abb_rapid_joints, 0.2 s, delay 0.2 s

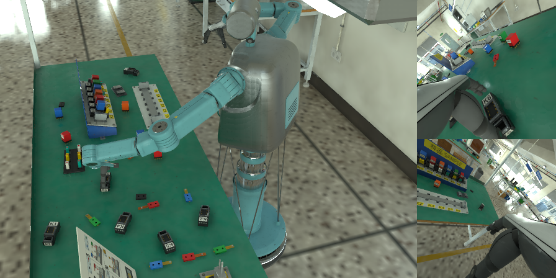R joints 41 102 -27 130 80 -60 40, 407 -390 1076, 0 0 -100, 100 0 0, 96, tips 15 -12 123, 21 106 124, 4 106 125. L joints 50 66 -53 47 121 -72 -95, 447 541 833, 0 0 -100, -52 85 0, 96, tips 15 11 123, 21 -105 125, 4 -105 125. Torso joints 310. Base. Camera -489 1534 1993, 35 -73 -59, -89 -45 3
T_ROB_R: MoveAbsJ [41.4,102.4,-26.6,130.3,80.2,-59.8,40.4], vmax, fine, tool0;
T_ROB_R: g_MoveTo 96.0;
T_ROB_R: Set_thumb [15.0,-12.0,123.1];
T_ROB_R: Set_index [21.2,105.7,124.2];
T_ROB_R: Set_middle [4.1,106.3,125.3];
T_ROB_L: MoveAbsJ [49.7,65.8,-52.8,46.9,120.9,-71.8,-94.8], vmax, fine, tool0;
T_ROB_L: g_MoveTo 96.0;
T_ROB_L: Set_thumb [15.0,10.9,123.1];
T_ROB_L: Set_index [21.1,-104.6,124.6];
T_ROB_L: Set_middle [3.6,-104.9,124.9];
Set_torso [309.7];
Set_base [0.0,0.0,0.0];

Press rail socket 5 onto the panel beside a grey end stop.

T_ROB_R: Set_index [21.2,105.6,124.3];
T_ROB_L: MoveAbsJ [49.2,63.4,-52.5,43.2,120.6,-71.6,-97.3], vmax, fine, tool0;
T_ROB_L: Set_thumb [15.0,11.2,122.9];
T_ROB_L: Set_middle [3.6,-105.1,124.9];
Set_base [0.1,-0.2,0.0];
